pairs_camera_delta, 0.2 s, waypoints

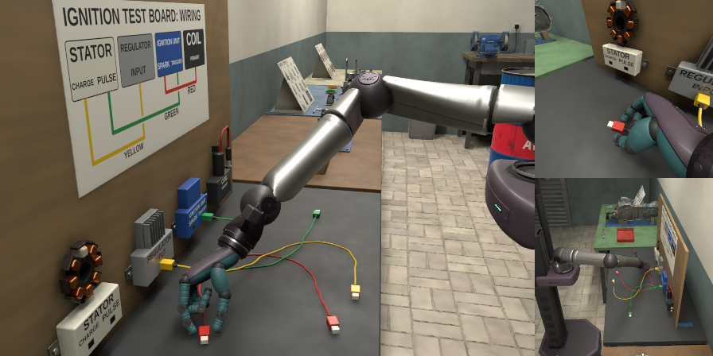R -106 250 817, 9 95 -29, -99 5 -13, 14, tips 15 27 124, 15 67 125, 6 44 74, -10 40 66, -21 39 59. Base. Camera 515, 0 -95 -32

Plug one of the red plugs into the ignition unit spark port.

position x=+0 y=+3 z=+1 rotation rx=-0.3 ry=+0.1 rz=+0.3 grip=-14 thumb thumb_x=+1 thumb_y=+13 thumb_z=-3 index index_x=+1 index_y=-13 index_z=-3 middle middle_x=+0 middle_y=+0 middle_z=-3 ring ring_x=+0 ring_y=+0 ring_z=-3 little little_x=+1 little_y=+0 little_z=-3 | base forward=+0 left=+0 turn_left=+0.0
